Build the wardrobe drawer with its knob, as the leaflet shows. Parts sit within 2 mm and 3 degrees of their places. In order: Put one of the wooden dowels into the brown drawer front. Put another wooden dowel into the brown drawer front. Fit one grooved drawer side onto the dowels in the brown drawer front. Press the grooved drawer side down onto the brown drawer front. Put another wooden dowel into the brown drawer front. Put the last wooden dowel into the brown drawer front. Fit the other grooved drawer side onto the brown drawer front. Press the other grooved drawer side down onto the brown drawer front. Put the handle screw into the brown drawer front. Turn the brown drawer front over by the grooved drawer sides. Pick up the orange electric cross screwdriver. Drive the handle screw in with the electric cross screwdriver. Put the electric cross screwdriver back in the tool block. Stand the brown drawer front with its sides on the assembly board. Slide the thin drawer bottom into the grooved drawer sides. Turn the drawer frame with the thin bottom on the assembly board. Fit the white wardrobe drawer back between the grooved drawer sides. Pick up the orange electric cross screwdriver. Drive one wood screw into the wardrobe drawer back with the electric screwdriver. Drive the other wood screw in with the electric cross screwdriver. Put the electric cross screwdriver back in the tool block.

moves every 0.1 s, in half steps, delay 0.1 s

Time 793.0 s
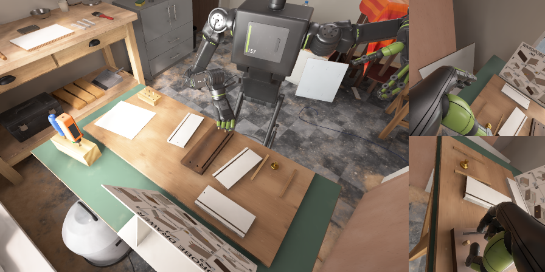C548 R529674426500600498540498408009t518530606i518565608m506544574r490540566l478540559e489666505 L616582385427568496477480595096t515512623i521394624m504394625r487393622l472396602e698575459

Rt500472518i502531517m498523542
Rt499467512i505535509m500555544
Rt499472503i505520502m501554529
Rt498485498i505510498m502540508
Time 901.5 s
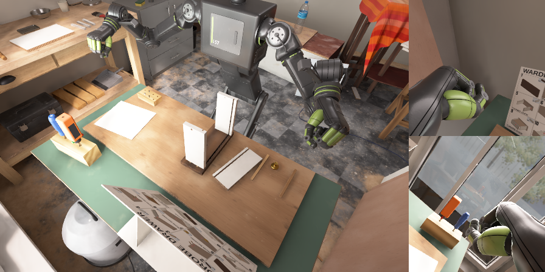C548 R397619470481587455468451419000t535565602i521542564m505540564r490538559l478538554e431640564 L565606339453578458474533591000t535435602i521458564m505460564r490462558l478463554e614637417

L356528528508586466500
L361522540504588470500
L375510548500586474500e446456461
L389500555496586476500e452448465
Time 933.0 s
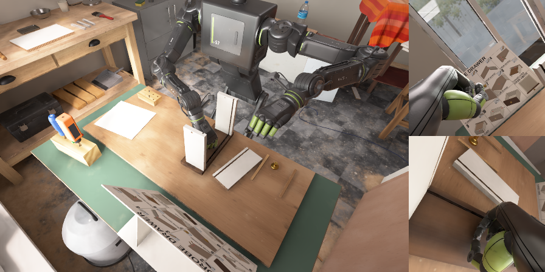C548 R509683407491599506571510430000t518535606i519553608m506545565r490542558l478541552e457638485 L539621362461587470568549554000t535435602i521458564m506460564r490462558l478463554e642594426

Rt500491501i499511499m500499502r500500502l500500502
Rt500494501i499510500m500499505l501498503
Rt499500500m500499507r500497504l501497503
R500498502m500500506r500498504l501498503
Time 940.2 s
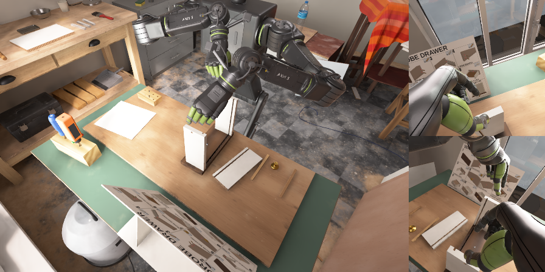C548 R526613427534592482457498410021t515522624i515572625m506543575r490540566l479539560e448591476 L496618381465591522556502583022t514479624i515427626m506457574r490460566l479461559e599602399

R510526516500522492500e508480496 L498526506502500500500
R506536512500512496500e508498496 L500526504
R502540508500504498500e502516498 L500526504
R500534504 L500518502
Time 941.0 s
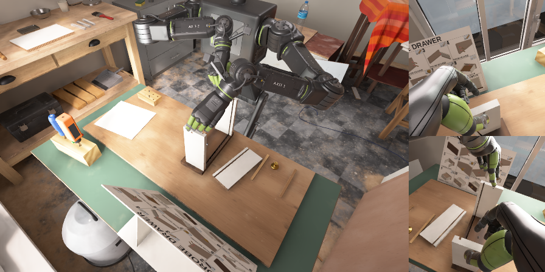C548 R528625430536591477445500417021t515522624i515572625m506543575r490540566l479539560e450590475 L496626382465591523556500583022t514479624i515427626m506457574r490460566l479461559e600605400

hold
R498502502 L498502504
R498508504 L498508504
R498516504 L498514502
R498522504500500502500 L500520502
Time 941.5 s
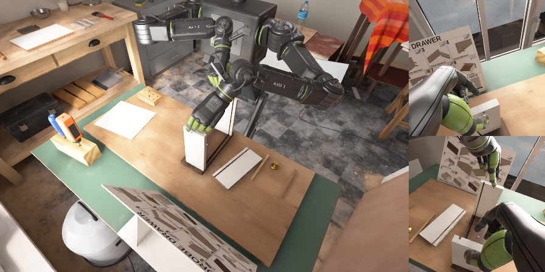C548 R527626430535591477445500417021t515522624i515572625m506543575r490540566l479539560e449591475 L496628382465591523556500583022t514479624i515427626m506457574r490460566l479461559e600606400

R498524504 L500524502500498500500
R498526504 L500526502
R496526504502500500500 L498524502
R496524506 L498522504
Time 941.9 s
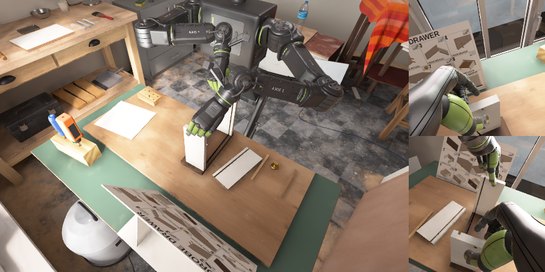C548 R527632430535591477445500417021t515522624i515572625m506543575r490540566l479539560e449595475 L496634382465591523555500583022t514479624i515427626m506457574r490460566l479461559e601609400

R498518506 L498516504
R500512504 L500510502
R500504502500500502500
hold
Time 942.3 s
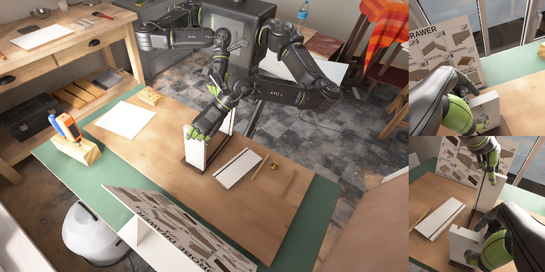C548 R527636430534591478445501417021t515522624i515572625m506543574r490540566l479539560e449597475 L495637382465591523555500583022t514479624i515427626m506457574r490460566l479461559e601610401

hold
hold
Rt500505500i500496500 Lt501495500i500506500
hold
Ri500496500 Lt501495500i500506500
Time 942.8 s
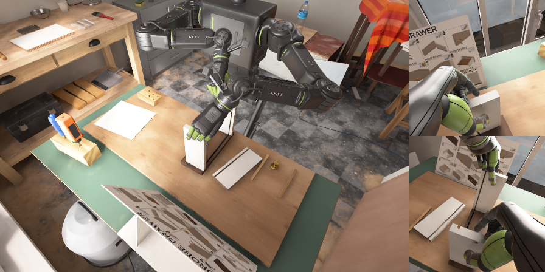C548 R527636430534592478445500417018t515524624i515571625m506543574r490540566l479539560e449597475 L495637382465591523555500583018t515476624i515430626m506457574r490460566l479461559e601610401

Rt500504500i500496500 Lt500496500i500506499
Rt500504500i500496500 Lt500497500i500506500
Ri500496500 Lt500497500i500506500
Rt500504500i500496500 Lt500496500i500505500
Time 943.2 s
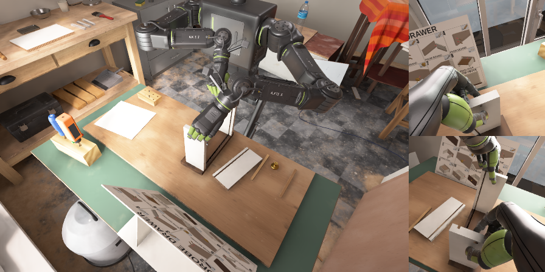C548 R527636430534592478445500417012t515528624i516566625m506543574r490540566l479539560e449597475 L495637382465591523555500583010t515472624i515436625m506457574r490460566l479461559e601610401

Ri500496500 Lt500496500i501506500
Rt500504500i500496500 Lt499496500i500501500
Rt499504500i500496500 Lt500496500
Rt499504500i500495500 Lt500499500i501504499
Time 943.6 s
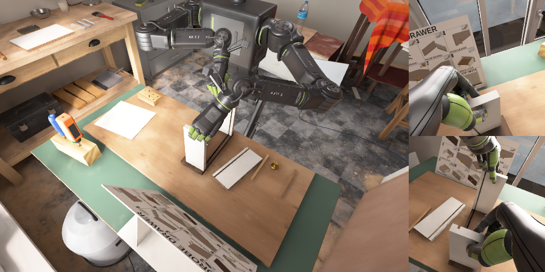C548 R527636430534592478445500417005t516532624i516562625m506543574r490540566l479539560e449597475 L495637382465591523555500583005t515468624i516440626m506457574r490460566l479461559e601610401

Rt500501500i500499500 Lt502484495i504520493m500500498r500500499l500500499
Rt502516494i503484494m500500498r500500498l500500499 Lt504469486i507535483m500500497r500500497l501500497
Rt504531485i506469484m500500497r500500497l501500497 Lt505459477i508542473m500500497
Rt506541477i509461476m500500497 Lm500500497r500500497l501499497
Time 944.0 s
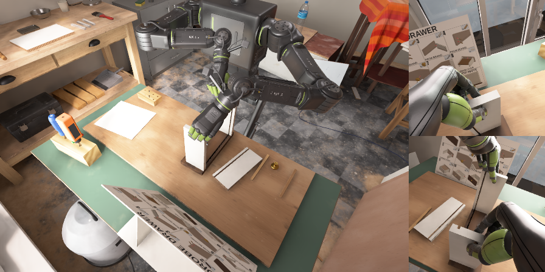C548 R527636430534592478445501417003t515534624i516560626m506543574r490540566l479539560e449597475 L495637381465591523555500583002t516466624i518443626m506457572r490460564l479461558e601610401

R500498504i508462476m500500497r500500497l501501497 Lt505460477i509542473m500500497r500500497l501500498
Ri508461476m500500497r500500497l501500497 Lm500500497l500500498
R498494504m500500497 L500496504t505461478m500500497r500500497l500500498
R498492504m500500497r500500497l500500498e498488500 L500492504
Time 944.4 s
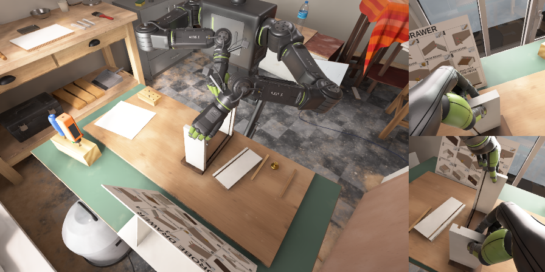C548 R527636430534592478445500417000t516536624i516559625m507544570r490540561l479540555e449597475 L495637382465591523555500583000t515465624i516442626m507457568r490460561l479461555e601610401

R500484502 L500484504m500500497r500499497l500499498
R500472502m500500497r500501497l500500498 L500472504
R500462504 L500460504m500500497l500499498
R498452504m500500497l500501498 L500450504i510543472m500499498r500499499
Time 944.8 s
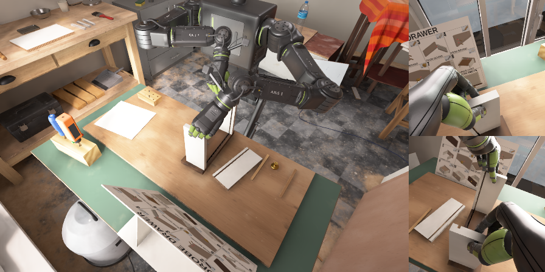C548 R527633430534592478445501417000t515536624i516559625m507544566r490541558l479540553e449593475 L495634382465591523555500584000t515465624i516442626m507457565r490459558l479460553e600608400

R500448504m500500497r499501498 L500446504
R500454504 L500452504
R500464502 L500462504t506461478m500499499r499499499l500499499
R500476502m500501499r500502499l500501499 L500474504
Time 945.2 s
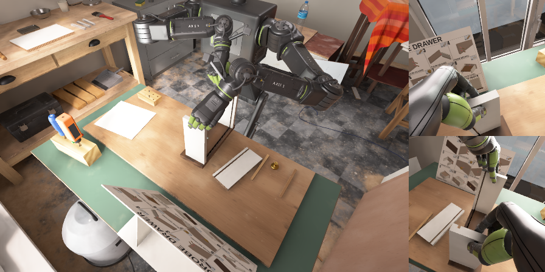C548 R526624430534592478445500417000t515536624i516559625m507544563r490542556l478541552e449589475 L495625382465591523555500583001t515465624i516442626m507456564r490458557l478459552e599606399

R498486502 L500486504
hold
R498496504
hold
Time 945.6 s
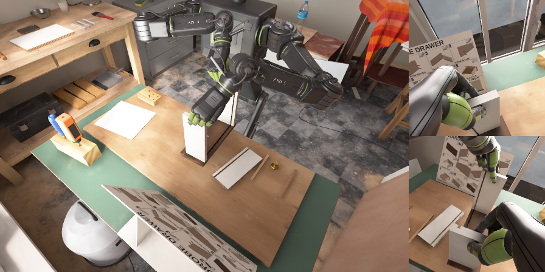C548 R526621430534592478445500417001t515536624i516559625m507545563r490543556l478542551e450588475 L495622382465591523555500584001t515465624i516442626m507455563r490458556l478458551e598605399

hold
B499501504
B496504515
B493507528
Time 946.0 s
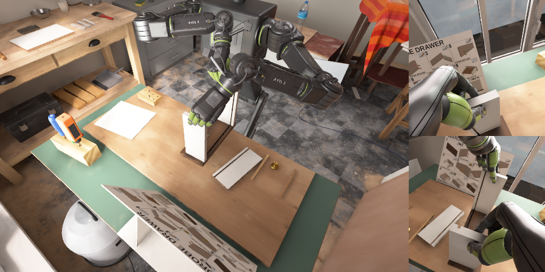C548 R527621430534592478445500416001t515536624i516559625m507545562r490543556l478542551e450588474 L496622382465591523555500584001t515465624i516442626m507455563r490458556l478458551e599605399

B490509541
B486511552
B484514561
B482516567
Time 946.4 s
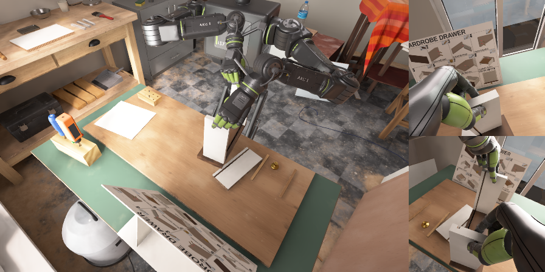C548 R543621430536592483455501411001t515536624i516559625m507545562r490543556l478542551e461588465 L518622378463591519544500590001t515465624i516442626m507455563r490458556l478458551e618605408

B481516571
B480516574
R496496504 B481516573
B481515570
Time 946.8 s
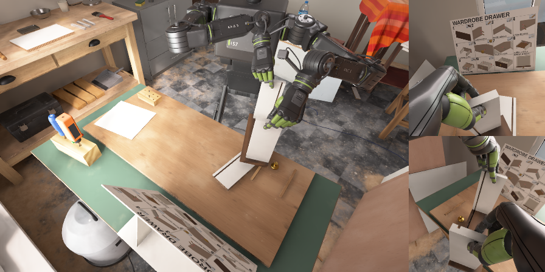C548 R572621435539592491476500403001t515536624i516559625m507545562r490543556l478542551e485588452 L559622379459591510524500597001t515465624i516442626m507455563r490458556l478458551e650605430

B483514564
B485513556
B488511546
B491508535
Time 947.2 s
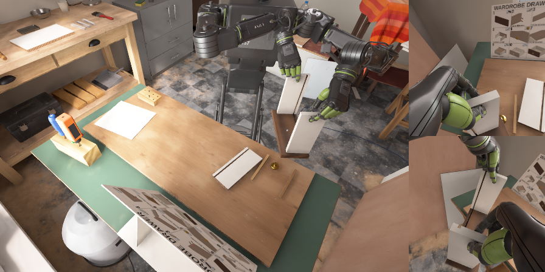C548 R597621446540592498495500400001t516536624i516559625m507545562r490543556l478542551e508588444 L595622388458591502504500600001t515465624i516442626m507455563r490458556l478458551e674605456

B495504522
hold
hold
hold
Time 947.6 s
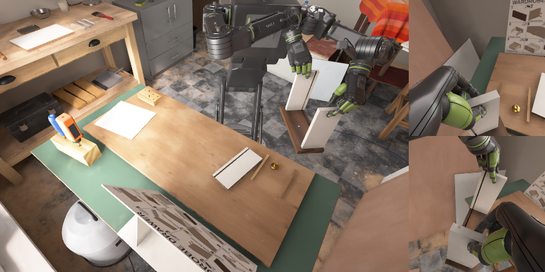C548 R606621451540592501503500400001t516536624i516559625m507545562r490543556l478542551e516588443 L608622393458591498497500600001t515465624i516442626m507455563r490458556l478458551e682605466

hold
hold
L502494506
R494496500500498500500 L498494502
